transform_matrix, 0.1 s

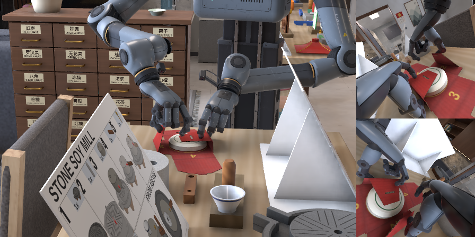R 571 -51 55, 12 5 -99, 41 91 9, 36, tips 19 11 113, 27 83 115, 6 44 75, -13 40 67. L 482 22 24, 29 -17 -94, -95 -14 -27, 37, tips 17 -10 114, 27 -82 115, 6 -44 75, -13 -40 67. Base. Camera 1903 437 555, -90 -31 -31, -33 94 1
right matrix: -0.904 0.411 0.116 0.571 0.419 0.907 0.050 -0.051 -0.085 0.094 -0.992 0.055; gripper: 0.036; thumb: 0.019 0.011 0.113; index: 0.027 0.083 0.115; middle: 0.006 0.044 0.075; ring: -0.013 0.040 0.067
left matrix: 0.081 -0.954 0.288 0.482 -0.975 -0.135 -0.174 0.022 0.205 -0.267 -0.942 0.024; gripper: 0.037; thumb: 0.017 -0.010 0.114; index: 0.027 -0.082 0.115; middle: 0.006 -0.044 0.075; ring: -0.013 -0.040 0.067
base: 0.000 0.000 0.000

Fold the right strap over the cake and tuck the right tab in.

right matrix: -0.904 0.411 0.116 0.575 0.419 0.907 0.050 -0.056 -0.085 0.094 -0.992 0.031; thumb: 0.018 0.010 0.114; index: 0.026 0.083 0.115; ring: -0.013 0.041 0.067
left matrix: 0.087 -0.956 0.281 0.482 -0.975 -0.139 -0.171 0.022 0.203 -0.259 -0.944 0.020; gripper: 0.035; index: 0.027 -0.080 0.115
